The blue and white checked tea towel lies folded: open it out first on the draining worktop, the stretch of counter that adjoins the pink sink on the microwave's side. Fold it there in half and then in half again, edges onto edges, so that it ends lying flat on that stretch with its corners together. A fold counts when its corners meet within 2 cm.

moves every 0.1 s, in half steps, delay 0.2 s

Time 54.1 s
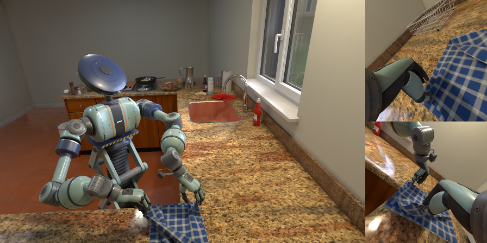C523 R457672427534594503594466508000t516539626i520552626m508551627r488547621e350668454 L504681447502600499412502548034t515478624i521428625m504428625r488428622e481624544

L494530506500492500500e466548476
L496520505e467536478
L495510507e474524483
hold
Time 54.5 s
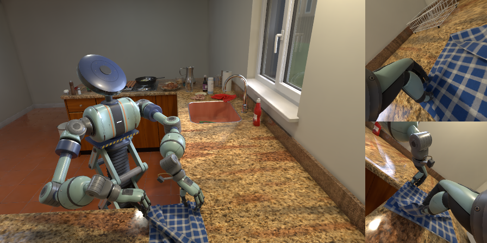C523 R457672427534594503594466508000t516539626i520552626m508551627r488547621e350668454 L504686446502600499410502544034t515478624i521428625m504428625r488428622e479630543

hold
hold
hold
hold
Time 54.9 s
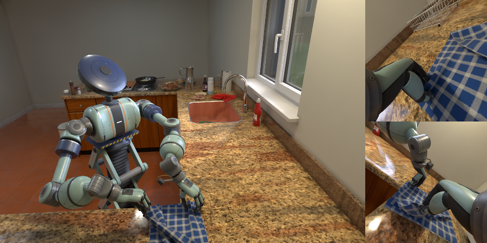C523 R457672427534594503594466508000t516539626i520552626m508551627r488547621e350668454 L504688446502600500410502543034t515478624i521428625m504428625r488428622e479632543

hold
L495498507
hold
L497500506
hold
Lt500497500i500503500m500503500r500504500
Lt500495500i500505500m500505500r500505500
L495498507r500505500
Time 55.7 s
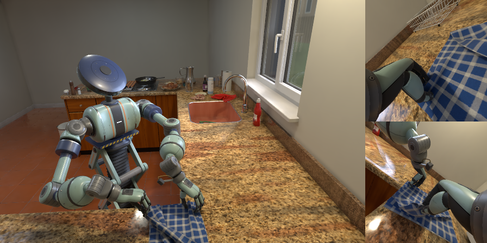C523 R457672427534594503594466508000t516539626i520552626m508551627r488547621e350668454 L504688446502600500410502543034t515478624i521428625m504428625r488428622e479632543

Lt500496500i500505500m500505500r500505500
Lt500496500i500505500m500505500r500505500
L497500506i500505500r500505500
Lt500496500i500505500m500505500r500505500
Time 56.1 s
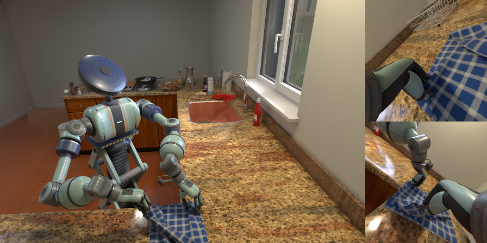C523 R457672427534594503594466508000t516539626i520552626m508551627r488547621e350668454 L504688446502600499410502543023t515472624i521434625m504434625r488435622e479632543

Lt500496500i500505500m500505500r500505500
Lt500496500i500506500m500505500r500505500
Lt500496500i500506500m500505500r500505500
Lt500496500i500506500m500505500r500505500
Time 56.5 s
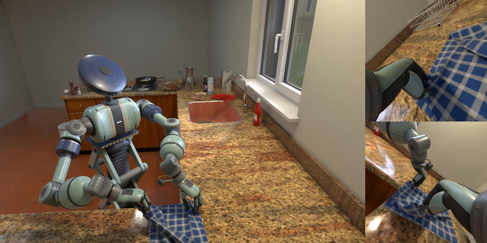C523 R457672427534594503594466508000t516539626i520552626m508551627r488547621e350668454 L504688446502600499410502543013t515468624i521439626m504440625r488441622e479632543

Lt499495500i500507499m500505500r500505500
Lt499495500i500507499m500505500r500505500
Lt499494500i500507499m500505500r500505500
Lt500493500i500507499m500506500r500505500
